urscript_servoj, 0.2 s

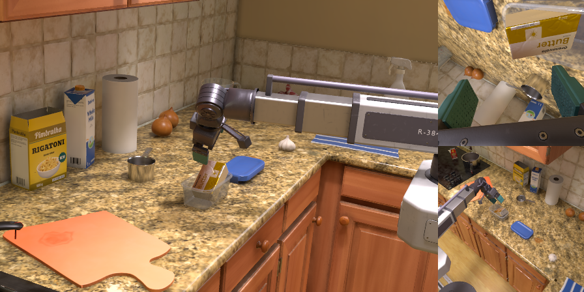R joints -13 96 80 -40 -82 10, 661 24 160, 28 -58 -76, 0 79 -61, 94. Torso joints 743. Base. Camera 17 1394 649, 39 -87 -31, -90 -43 7
servoj([-0.2295, 0.096, 0.080, -0.6924, -1.4319, 0.1790])
rq_move(0)
set_torso([0.743])
set_base([0.000, 0.000, 0.0000])

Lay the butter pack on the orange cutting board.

servoj([-0.2201, 0.099, 0.084, -0.6673, -1.4703, 0.2655])
set_base([0.000, 0.000, 0.0001])
